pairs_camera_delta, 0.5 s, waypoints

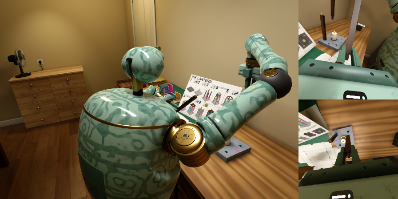R 464 -36 864, 6 92 39, 44 32 -84, 17. L 156 55 1061, 66 48 -58, -74 28 -61, 17. Base. Camera 660, -6 -92 -39

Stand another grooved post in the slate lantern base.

R: position x=+5 y=+84 z=+37 rotation rx=-0.4 ry=-0.1 rz=+0.4 grip=-17 | L: position x=+0 y=+0 z=+0 grip=-17 | base forward=+0 left=+0 turn_left=+0.0
